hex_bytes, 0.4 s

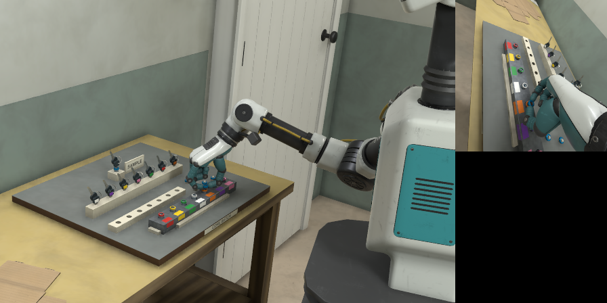R 4 719 1506, 0 100 0, -94 0 -35, 3, tips 18 33 106, 19 59 108, 6 43 67, -10 41 60, -21 40 55. Base. Camera 773, 3 38 93, 100 -9 0

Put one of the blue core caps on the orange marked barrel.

80480684D800800800FE9800800800800800800800800800800800800800800800800800800
